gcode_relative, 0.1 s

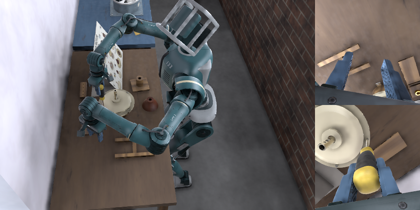R 469 96 260, 0 1 -100, 40 92 1, 29. L 455 391 281, 0 -1 -100, 81 -58 1, 46. Base. Camera 221 1126 1371, -3 -64 -76, -100 1 3

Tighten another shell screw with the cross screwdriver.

T1 G91 G1 X-0.2 Y-0.7 Z1.0 A0.0 B0.1 C-10.4 S0.0
